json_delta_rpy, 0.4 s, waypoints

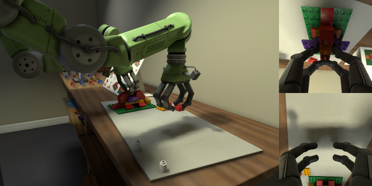R 504 -97 827, 0 0 -100, -98 -21 0, 35, tips 18 -26 131, 18 26 130, -18 26 131, -18 -26 131. L 453 177 841, 41 7 -91, -17 99 0, 25, tips 18 20 146, 18 -20 145, -18 -6 142, -18 5 142. Base. Camera 174 -596 1018, 37 90 -23, 93 -38 0

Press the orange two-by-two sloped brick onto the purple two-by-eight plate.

{"right": {"position": {"x": 0.8, "y": 0.1, "z": -0.3}, "rotation": {"roll": 0.0, "pitch": 0.1, "yaw": 0.0}, "thumb": {"thumb_x": 0.0, "thumb_y": 0.2, "thumb_z": 0.2}, "index": {"index_x": 0.0, "index_y": 0.1, "index_z": 0.1}, "middle": {"middle_x": 0.0, "middle_y": 0.1, "middle_z": 0.3}, "ring": {"ring_x": 0.0, "ring_y": 0.3, "ring_z": -0.3}}, "left": {"position": {"x": -1.4, "y": -0.6, "z": -11.9}, "rotation": {"roll": -0.2, "pitch": 0.8, "yaw": 0.0}, "grip": 0.08, "thumb": {"thumb_x": 0.6, "thumb_y": -24.3, "thumb_z": -10.6}, "index": {"index_x": 0.0, "index_y": 35.0, "index_z": -16.5}, "middle": {"middle_x": 0.0, "middle_y": 20.0, "middle_z": -11.4}, "ring": {"ring_x": 0.0, "ring_y": -19.7, "ring_z": -11.4}}, "base": {"forward": 0.0, "left": -0.1, "turn_left": 0.0}}
